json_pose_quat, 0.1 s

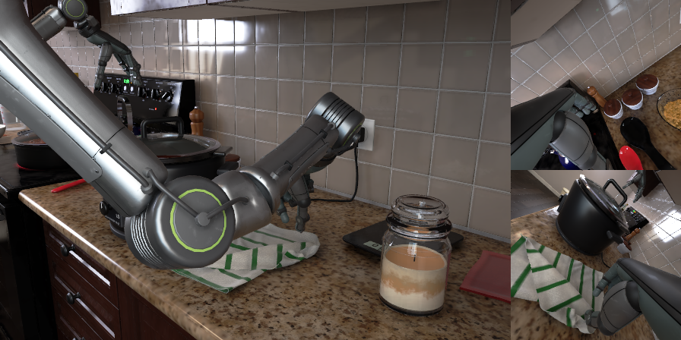R 654 -285 78, 14 1 -99, 17 98 4, 16, tips 18 32 148, 18 80 149, 7 52 88, -12 48 78, -25 47 71. L 688 496 307, 0 0 -100, -100 0 0, 114, tips 18 13 147, 25 -124 148, 5 -124 149, -15 -125 145, -33 -123 122. Camera 37 -846 403, 66 71 -26, 73 -68 0
{"right": {"position": [0.654, -0.285, 0.078], "rotation": [0.071, 0.088, 0.994, 0.012], "gripper": 0.016, "thumb": [0.018, 0.032, 0.148], "index": [0.018, 0.080, 0.149], "middle": [0.007, 0.052, 0.088], "ring": [-0.012, 0.048, 0.078], "little": [-0.025, 0.047, 0.071]}, "left": {"position": [0.688, 0.496, 0.307], "rotation": [0.001, 0.707, -0.707, 0.000], "gripper": 0.114, "thumb": [0.018, 0.013, 0.147], "index": [0.025, -0.124, 0.148], "middle": [0.005, -0.124, 0.149], "ring": [-0.015, -0.125, 0.145], "little": [-0.033, -0.123, 0.122]}}

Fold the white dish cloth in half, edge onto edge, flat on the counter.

{"right": {"position": [0.654, -0.285, 0.077], "thumb": [0.018, 0.031, 0.148], "middle": [0.007, 0.051, 0.089]}}
